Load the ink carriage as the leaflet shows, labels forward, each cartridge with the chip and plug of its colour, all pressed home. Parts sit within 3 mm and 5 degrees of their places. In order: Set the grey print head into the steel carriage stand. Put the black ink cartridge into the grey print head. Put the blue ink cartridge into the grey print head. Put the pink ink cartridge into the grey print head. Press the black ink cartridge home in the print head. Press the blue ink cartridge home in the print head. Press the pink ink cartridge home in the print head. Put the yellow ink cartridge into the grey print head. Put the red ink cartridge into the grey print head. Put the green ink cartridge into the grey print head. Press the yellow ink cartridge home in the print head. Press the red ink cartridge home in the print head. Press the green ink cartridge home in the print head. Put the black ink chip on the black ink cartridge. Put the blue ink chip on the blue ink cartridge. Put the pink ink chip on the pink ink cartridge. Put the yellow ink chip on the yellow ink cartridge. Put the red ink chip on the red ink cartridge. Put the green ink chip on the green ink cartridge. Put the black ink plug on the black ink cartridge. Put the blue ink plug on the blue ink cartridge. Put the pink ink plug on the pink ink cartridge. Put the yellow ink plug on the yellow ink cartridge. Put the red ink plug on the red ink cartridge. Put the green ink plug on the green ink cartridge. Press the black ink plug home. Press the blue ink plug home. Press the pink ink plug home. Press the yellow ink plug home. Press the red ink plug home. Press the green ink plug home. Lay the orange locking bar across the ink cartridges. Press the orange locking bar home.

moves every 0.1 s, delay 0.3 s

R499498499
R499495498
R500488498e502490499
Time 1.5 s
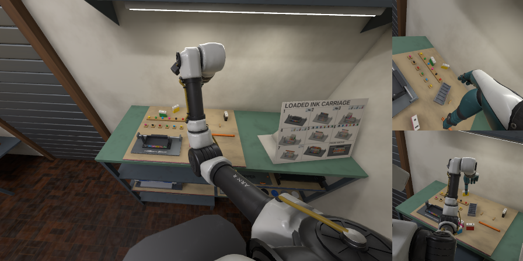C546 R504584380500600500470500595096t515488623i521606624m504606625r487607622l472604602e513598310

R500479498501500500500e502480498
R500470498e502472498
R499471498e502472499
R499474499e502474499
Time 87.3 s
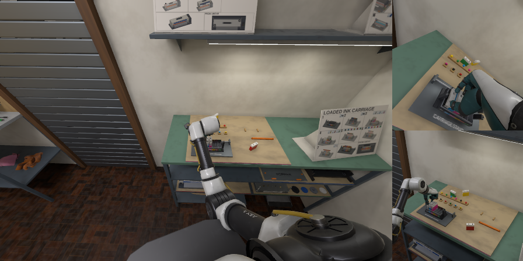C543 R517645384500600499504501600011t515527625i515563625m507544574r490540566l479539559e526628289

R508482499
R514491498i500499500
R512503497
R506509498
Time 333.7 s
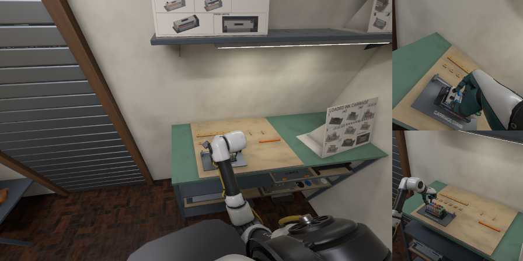C544 R532642358500600500487500599015t515526624i515568626m506544574r490540566l478539559e546638269

R510502500
R503506500
R499507500
R498506499
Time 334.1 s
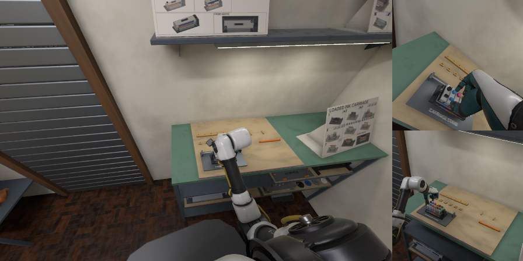C544 R537640359500600500487500599015t515526624i515568626m506544574r490540566l478539559e554637271

R499506499500500500500
R499507498
Ri501498499
R500504498
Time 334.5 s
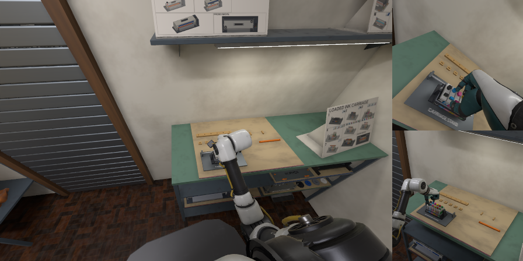C544 R537642359500600501487499599015t515526624i514569626m506544574r490540566l478539559e555637270

R499499499i501497499
R500493499
R505491500
R511491501
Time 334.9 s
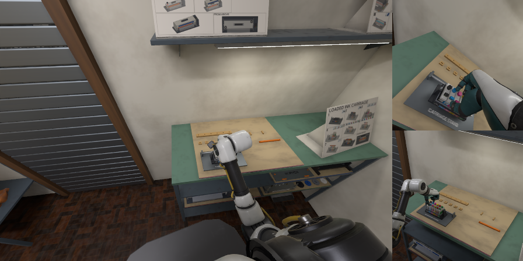C544 R537642359500600501487499599015t515526624i515568625m506544574r490540566l478539559e555637270

R512497501i499501501
R508501501
R503504500
R500505499
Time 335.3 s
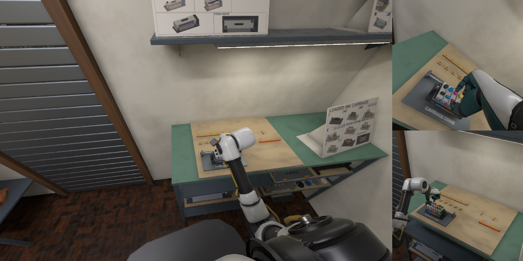C544 R540640359500600500487500599014t515526624i516566625m506544574r490540566l478539559e559636271

R499507499
R499507499
hold
Ri501498499
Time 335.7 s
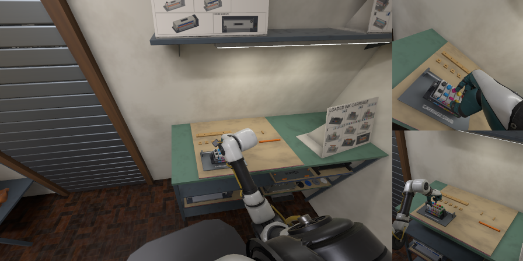C544 R541642360500600501487499599015t515526624i515568626m506544574r490540566l478539559e564635270

R500502498i501497499
R500499498
R501494499
R503491500i500497500
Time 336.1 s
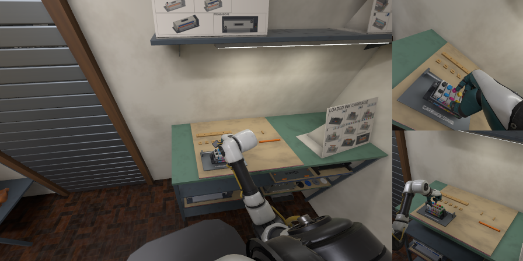C544 R542642360500600502487498599015t515526624i515569625m506544574r490540566l478539559e564635270

R508491501i500499500
R513495501i499500500
R510501500
R504505499i500501500
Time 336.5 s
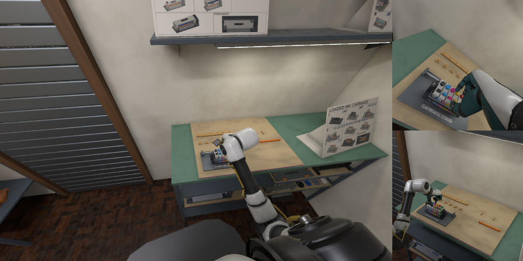C544 R543640360500600500487500599014t515526624i515566625m506544574r490540566l478539559e566634271

R499507499
R498506500
R498506500
R499507500
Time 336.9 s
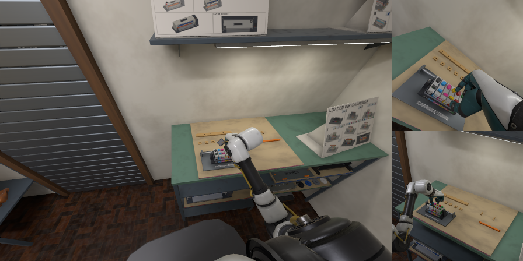C544 R546642360500600500487500599014t515526624i515567625m506544574r490540566l478539559e573632270

hold
R499504499i499501501
R499498499
R500492499i499502501
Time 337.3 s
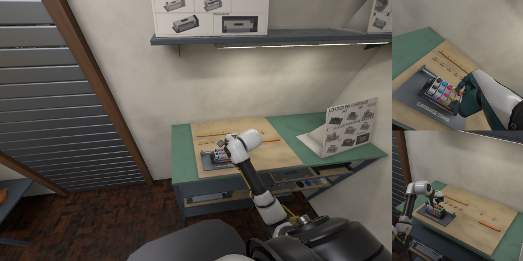C544 R546643361500600502487498599014t515526624i515566625m506544574r490540566l478539559e573632270

R505491501
R510492502
R511498501i500499500
R508501500
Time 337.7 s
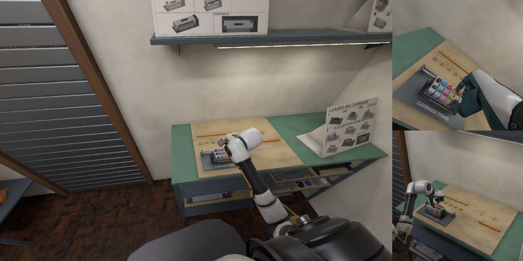C544 R547641360500600500487500599015t515526624i515568626m506544574r490540566l478539559e575631271

R503504500
R500505500
hold
R499501499
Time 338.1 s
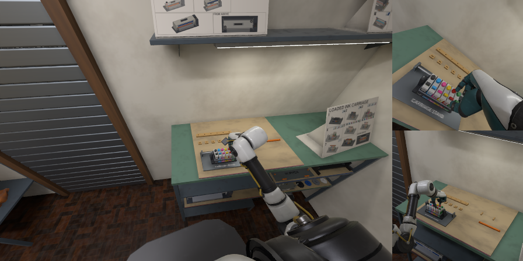C544 R551641361500600500487500599015t515526624i515568626m506544574r490540566l478539559e582628270

R499501499
hold
hold
R499503499
R499506499i501499499
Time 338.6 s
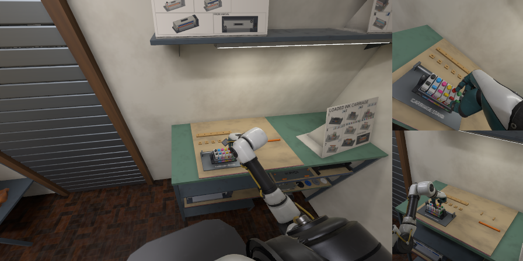C544 R551642361500600501487499599015t515526624i515568626m506544574r490540566l478539559e582628270

hold
hold
R500501498
R500497498i500498500
R501493499
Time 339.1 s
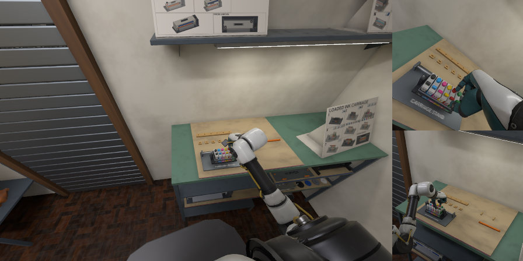C544 R551642361500600502487498599015t515526624i515568625m506544574r490540566l478539559e582628269

R503490500
R508492502i499500500
R512497502
R510502502
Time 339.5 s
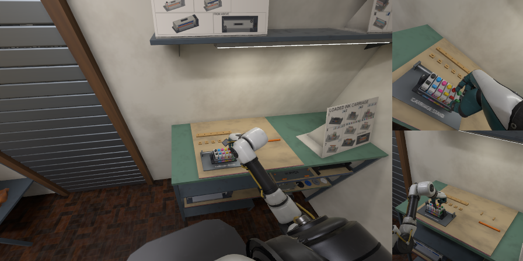C544 R552641361500600500487500599014t515526624i515566625m506544574r490540566l478539559e585626270

R504506500
R499507499
R498506499
R498505499i500501501
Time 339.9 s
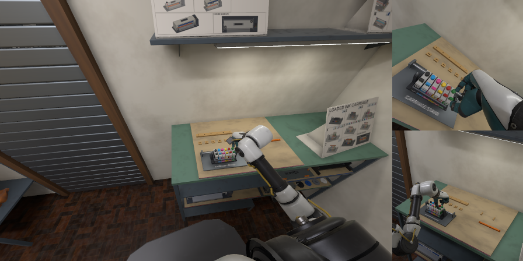C544 R556641362500600500487500599014t515526624i515567625m506544574r490540566l478539559e591622270

R499506499
R500505499
R500504499
R499499499
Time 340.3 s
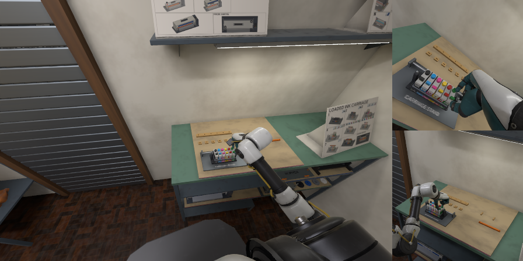C544 R556642362500600501487499599014t515526624i515567625m506544574r490540566l478539559e591623269

R499493500
R499491500
hold
hold
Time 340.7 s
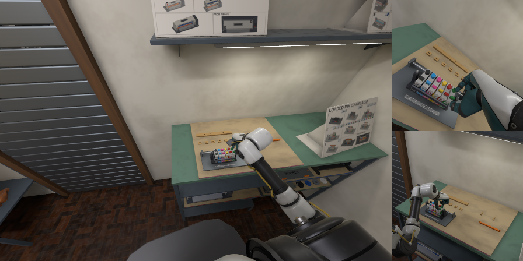C544 R556642362500600501487499599014t515526624i515567626m506544574r490540566l478539559e591622269

R498498500
hold
R499498500
hold
